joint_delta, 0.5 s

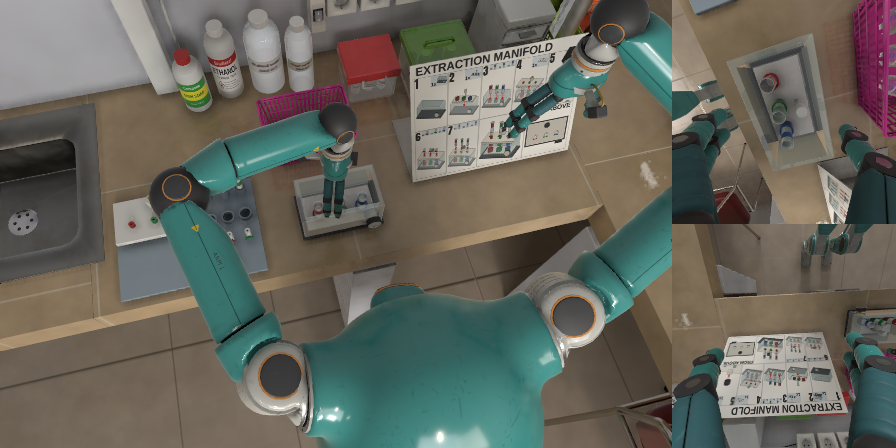R joints 133 94 -75 103 121 -115 -45, 386 -334 386, 0 1 -100, 0 100 1, 126, tips 0 -75 146, 12 74 147, -12 74 147. L joints 115 47 -82 100 -79 85 58, 464 43 153, 0 1 -100, 94 -33 0, 120, tips 0 69 145, 12 -68 147, -12 -68 147. Torso joints 434. Base. Camera -47 169 1156, 38 -10 -92, -23 -97 1

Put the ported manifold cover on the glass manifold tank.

L507508495499507494682505t500501500i500498500m500497500
